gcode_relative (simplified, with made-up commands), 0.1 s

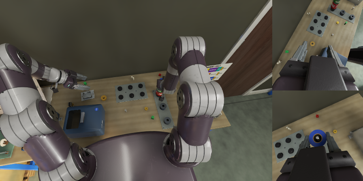R 497 -275 183, 66 -18 -73, -26 -97 1, 55. L 500 207 277, 17 -62 -76, -97 -26 0, 69. Base. Camera 12 -11 905, 52 -9 -85, -16 -99 0

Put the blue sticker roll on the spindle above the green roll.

T1 G91 G1 X0.1 Y0.2 Z-5.3 A0.1 B0.5 C0.0 S49.0
